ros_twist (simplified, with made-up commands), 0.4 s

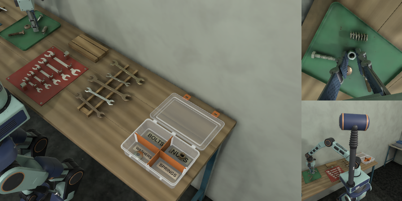R 480 389 826, 0 0 -100, -61 -79 0, 21. Base. Camera -140 -866 1851, 48 40 -79, 64 -77 0

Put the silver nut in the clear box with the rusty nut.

twist: {linear: {x: 0.000, y: -0.004, z: 0.032}, angular: {x: 0.00, y: 0.00, z: 0.00}}
gripper: {position: 0.000}
cmd_vel: {linear: {x: 0.000, y: 0.000}, angular: {z: 0.000}}
